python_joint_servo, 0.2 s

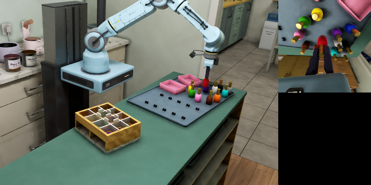R joints -28 48 -21 78 0 67 -31, 647 169 1002, 1 0 -100, -27 96 0, 14. Torso joints 581. Base. Camera 1105 -1252 1524, -47 78 -41, 84 54 7
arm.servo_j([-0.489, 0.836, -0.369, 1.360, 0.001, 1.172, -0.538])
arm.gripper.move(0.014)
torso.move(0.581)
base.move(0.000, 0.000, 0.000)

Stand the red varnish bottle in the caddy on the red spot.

arm.servo_j([-0.463, 0.761, -0.383, 1.400, -0.037, 1.224, -0.564])
arm.gripper.move(0.000)
